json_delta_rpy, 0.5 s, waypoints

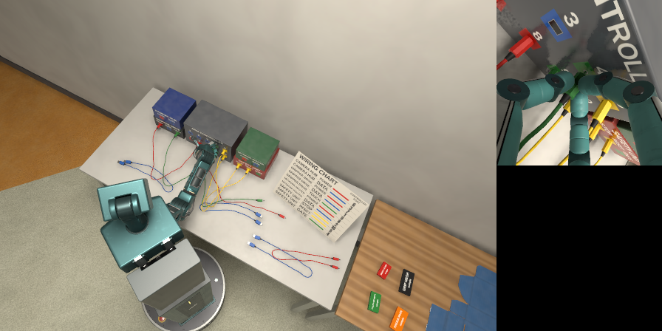R 413 -500 922, 31 -69 -66, -65 -66 38, 8, tips 0 -15 152, 7 4 149, -12 7 152. Base. Camera -364 -35 2449, 34 -33 -88, -58 -81 8

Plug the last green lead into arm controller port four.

{"arm": {"position": {"x": 1.8, "y": -4.7, "z": -1.0}, "rotation": {"roll": -0.1, "pitch": 0.0, "yaw": 0.0}, "grip": 0.00, "thumb": {"thumb_x": -1.0, "thumb_y": 10.3, "thumb_z": -5.2}, "index": {"index_x": -5.1, "index_y": -3.2, "index_z": -2.9}, "middle": {"middle_x": 14.2, "middle_y": -5.1, "middle_z": -7.2}}, "base": {"forward": 0.1, "left": 0.0, "turn_left": 0.0}}
